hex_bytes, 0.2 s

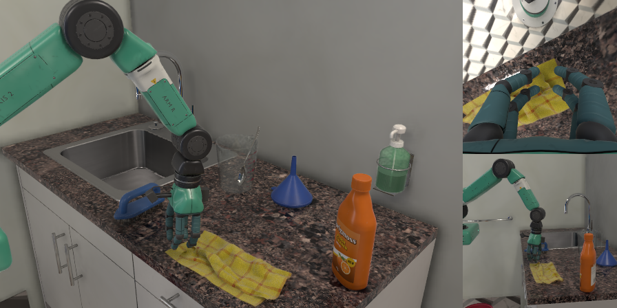R -114 590 864, -12 99 -5, -37 1 93, 23, tips 18 -7 147, 18 31 147, -18 31 147, -18 -8 147. Camera 636, 0 39 92, 100 -1 0

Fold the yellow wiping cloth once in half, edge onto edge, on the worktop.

80181382980D80E783D20800800800800800800800800800800800800
